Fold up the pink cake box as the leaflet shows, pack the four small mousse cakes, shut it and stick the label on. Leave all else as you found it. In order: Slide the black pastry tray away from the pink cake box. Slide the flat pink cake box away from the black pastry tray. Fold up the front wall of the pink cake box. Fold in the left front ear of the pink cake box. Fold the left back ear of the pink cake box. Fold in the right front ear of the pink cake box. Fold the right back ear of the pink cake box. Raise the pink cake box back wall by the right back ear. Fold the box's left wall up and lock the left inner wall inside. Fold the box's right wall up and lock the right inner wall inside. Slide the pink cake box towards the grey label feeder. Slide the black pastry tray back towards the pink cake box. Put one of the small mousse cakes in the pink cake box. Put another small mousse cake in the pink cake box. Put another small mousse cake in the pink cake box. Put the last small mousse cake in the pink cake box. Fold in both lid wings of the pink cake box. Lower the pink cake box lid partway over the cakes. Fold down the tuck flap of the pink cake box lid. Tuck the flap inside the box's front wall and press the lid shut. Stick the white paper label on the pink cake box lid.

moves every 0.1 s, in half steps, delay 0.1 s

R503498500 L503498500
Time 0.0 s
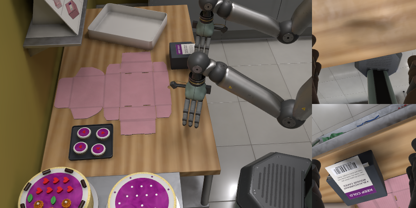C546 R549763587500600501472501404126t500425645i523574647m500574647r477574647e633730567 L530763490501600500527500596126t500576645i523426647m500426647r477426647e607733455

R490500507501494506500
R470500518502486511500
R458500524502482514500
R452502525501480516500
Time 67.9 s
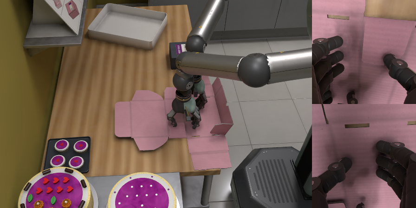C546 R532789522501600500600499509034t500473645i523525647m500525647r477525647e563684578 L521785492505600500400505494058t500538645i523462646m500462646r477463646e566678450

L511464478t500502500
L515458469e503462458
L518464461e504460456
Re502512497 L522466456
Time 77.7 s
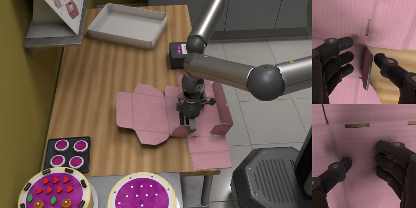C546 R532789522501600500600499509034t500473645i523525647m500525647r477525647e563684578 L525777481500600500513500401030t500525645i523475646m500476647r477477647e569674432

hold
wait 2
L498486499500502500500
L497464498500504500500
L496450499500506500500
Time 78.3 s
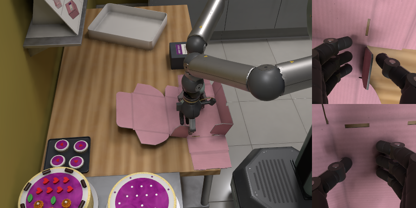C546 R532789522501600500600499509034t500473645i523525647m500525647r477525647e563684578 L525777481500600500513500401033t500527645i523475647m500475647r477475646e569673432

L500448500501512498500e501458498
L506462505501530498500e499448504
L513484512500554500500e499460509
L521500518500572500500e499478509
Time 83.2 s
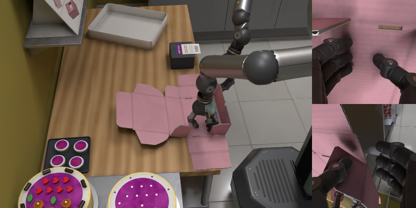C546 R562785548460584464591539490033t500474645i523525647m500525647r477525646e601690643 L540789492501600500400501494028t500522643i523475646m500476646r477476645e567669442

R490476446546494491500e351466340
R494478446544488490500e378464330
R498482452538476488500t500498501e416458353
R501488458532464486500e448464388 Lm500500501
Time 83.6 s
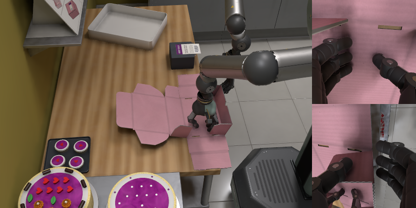C546 R560781538467594488594534507033t500474644i523525647m500525647r477525646e573684614 L539789492501600500400501494028t500522643i523475646m500475646r477475646e567669442

R502496470525458486500e472478430
R505498476518454489500e485484457
R505500484516450492500
R503502485512448494500
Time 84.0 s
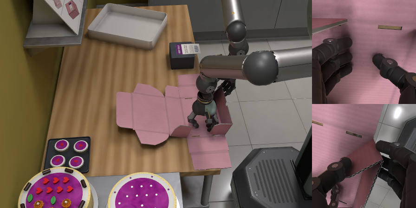C546 R560779531477597498589522540035t500472645i523526647m500525647r477525646e565678597 L539789492501600500400501494028t500522643i523475646m500475646r477475646e567669442

R503500485512450494500
R503500485509456494500t500501500i500496499
R499500487505474496500i500494499
R499500492i500491499
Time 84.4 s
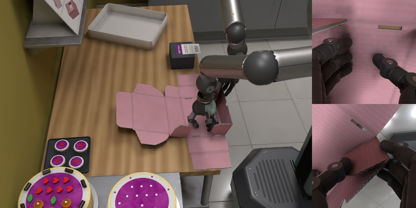C546 R561780529482598499569513571036t500472645i523531648m500525647r477525646e564676593 L539789492501600500400501494028t500522643i523475646m500475646r477475646e567669442

Ri500489498
Ri500488498
Ri500487497
Ri500486497
Ri500485497m500499500
R501500496496506502500t500501499
R500500503491524506500i500484496
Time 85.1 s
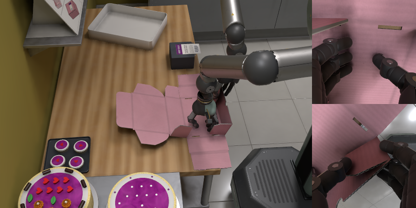C546 R561780529483599500566512574035t500473645i523530647m500526647r477525646e564676593 L539789492501600500400501494028t500522643i523475646m500475646r477475646e567669442

R500500510487540511500
R501500513486548512500i500486496
R503500517485550511500
R499500522486546509500i500499500
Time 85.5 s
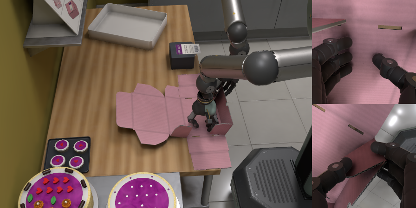C546 R561779531476597498582521554034t500473644i523516644m500525647r477525646e565678596 L539789492501600500400501494028t500522643i523475646m500475646r477475646e567669442

R498500526487544511500i500508503
R499500536489538509500i500510503e510502530
R500498544490530507500t500500501i500509502
R499494549491526506500
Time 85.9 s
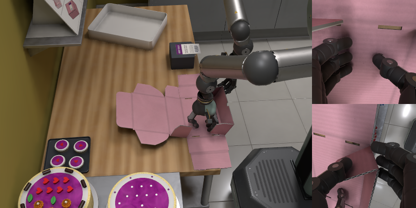C546 R561779537468595498592532522034t500474644i523520646m500525647r477525646e567680602 L539789492501600500400501494028t500522643i523475646m500475646r477475646e567669442

R505484548492522504500
R511460543495512504500
R513448529e509452529
R508466516e503458507
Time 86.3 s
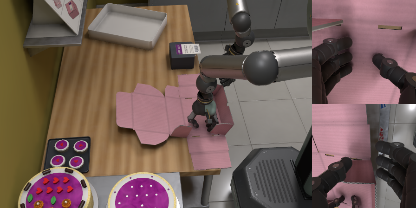C546 R562775547464593497593536506034t500473645i523525646m500525647r477525646e572677613 L539789492501600500400501494028t500522643i523475646m500475646r477475646e567669442

Re500484497
hold
hold
hold
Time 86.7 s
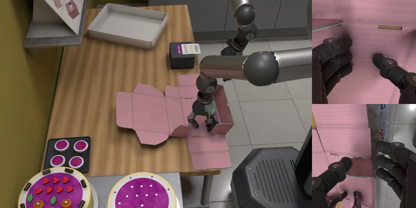C546 R564770549464593497593536506034t500473645i523525646m500525647r477525646e572672615 L539789492501600500400501494028t500522644i523475646m500476646r477476646e567670442

hold
R498502499
hold
hold
R460502518503502482500
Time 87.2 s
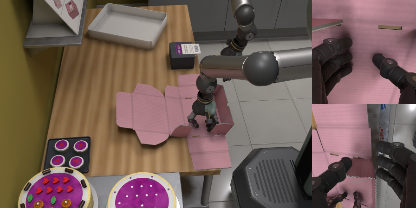C546 R563771549464593497593536506034t500473645i523525646m500525647r477525646e572672614 L539789492501600500400501494028t500522644i523475646m500475646r477476646e567670442

R421502534505502466500t500496500i500504500m500504500r500504500
R404502537501500461500t500493500i500508500m500507500r500507500
R405504532500498463500t500490500i500510500m500510500r500510500
R404508524501500468500t500490500i500509500m500510500r500509500
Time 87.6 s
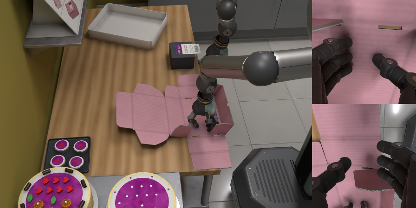C546 R551771555483598499598517506040t500471645i523528646m500528647r477528647e575670619 L539789492501600500400501494028t500522644i523475646m500476646r477476646e567670442

R406514514503500472500i500506500e467502439
R406522504502500477500e462510420
R405530498502500484500e461516407
R410536494502500487500r500501500e463520391
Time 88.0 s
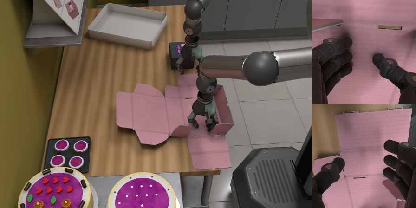C546 R530775558505600500600495506058t500462645i523537646m500537647r477537647e569670608 L539789492501600500400501494028t500522644i523475646m500476646r477476646e567670442

R416534493503502490500e472518378
R431530490502502494500e479526386
R449530485501500498500e490536404
R473534483500500500500
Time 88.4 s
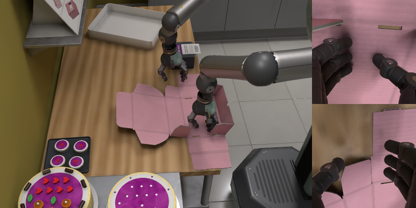C546 R513782557514599501599486506059t500461645i523537646m500538647r477537647e562675584 L539789492501600500400501494028t500522644i523475646m500475646r477475646e567669442

R486530478
R497518473
R507508466
R517502470500500503500
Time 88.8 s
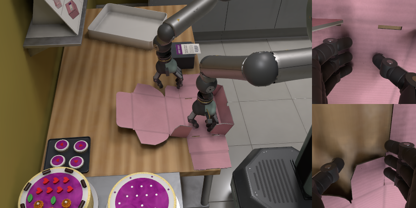C546 R509788552514599501599486506059t500461645i523537646m500538647r477537647e562682572 L539789492501600500400501494028t500522644i523475646m500475646r477475646e567670442

R527498480501500506500
R531488491499500509500
R535476496499500509500e500466564
R539468491498500506500t500502499e504462552
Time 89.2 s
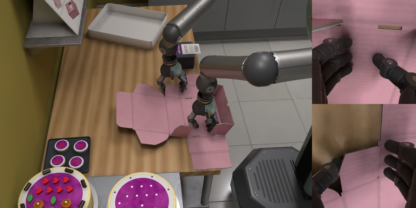C546 R513788547511599501599489506060t500460645i523537646m500538647r477537647e562678579 L539789492501600500400501494028t500522644i523475646m500475646r477475646e567670442

R537464483498500506500t500504499
R532466469t500505499
R525470459
R514480451t500504500
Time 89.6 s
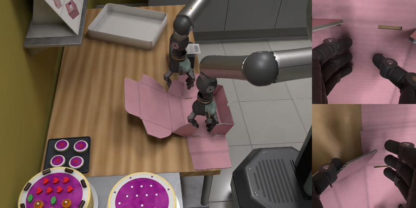C546 R521779544505600500600495506061t500459645i523537646m500538647r477537647e563671589 L539789492501600500400501494028t500522644i523475646m500475646r477476646e567670442

R503492445
R496504445
R492514447
R491522451
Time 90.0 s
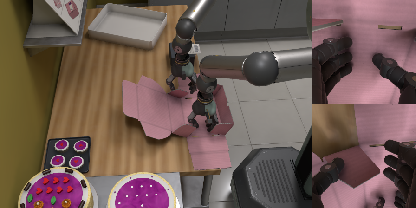C546 R522777533505600500600495506058t500462645i523537646m500538647r477537647e562671581 L539789492501600500400501494028t500522644i523475646m500475646r477476646e567670442

R489526460
R492530470
R494530478t500499501
R495522486
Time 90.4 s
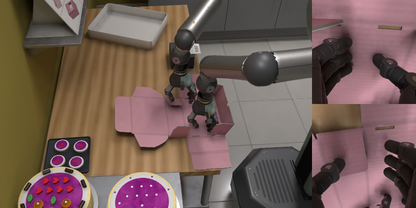C546 R520782524506600500600494506057t500463645i523537646m500538647r477537647e562676570 L539789492501600500400501494028t500522644i523475646m500475646r477476646e567670442

Rt500498501
hold
Rt500498500
R500488510
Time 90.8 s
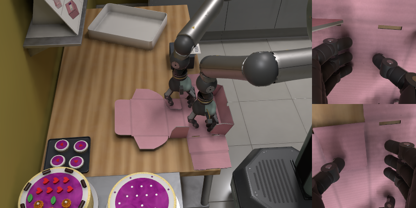C546 R519785522505600500600495506058t500462645i523537646m500538647r477537647e562678567 L539789492501600500400501494028t500522644i523475646m500475646r477476646e567670442

R502470521
R504460532
R508464540
R510466544
